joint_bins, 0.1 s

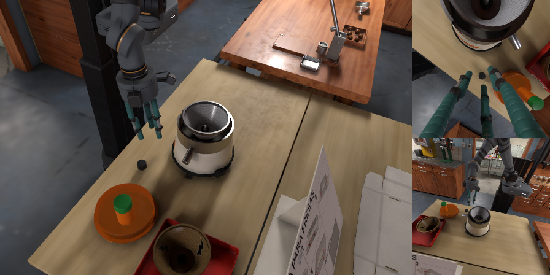R joints 38 27 28 119 6 35 5, 359 -393 152, 15 0 -99, 99 -6 15, 46. Torso joints 806. Camera 738 -919 835, -24 63 -74, 90 42 7

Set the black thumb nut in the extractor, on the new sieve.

131 122 143 119 116 123 113 92 128
